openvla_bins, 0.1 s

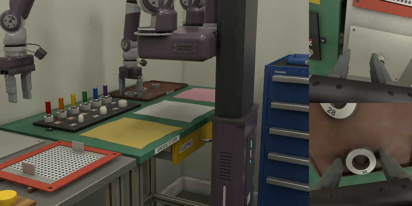R -107 -42 1894, 0 97 24, 86 12 -49, 81. L -403 -19 1253, 2 97 24, -51 21 -83, 44. Base. Camera 1262, -1 -97 -23

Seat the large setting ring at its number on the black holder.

128 128 128 128 128 128 111 128 128 128 128 128 128 120 128 128 128
